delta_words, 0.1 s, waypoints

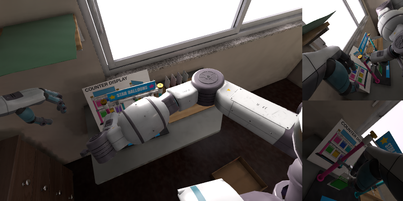R -188 664 384, 19 93 32, -19 -28 94, 2, tips 21 41 153, 24 75 155, 9 54 93. L -384 448 319, 12 98 17, -56 20 -80, 36, tips 22 -30 153, 34 -86 155, 9 -86 154. Base. Camera 865, -4 77 64, 100 5 0

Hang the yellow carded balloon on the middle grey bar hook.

R right 71 down 13 near 29 tipnear 1 ccw 5 open 1t500500500i500501500m500500500 L right 1 away 1 ccw 1 open 1t500500500i500500500m499500500 B500500501
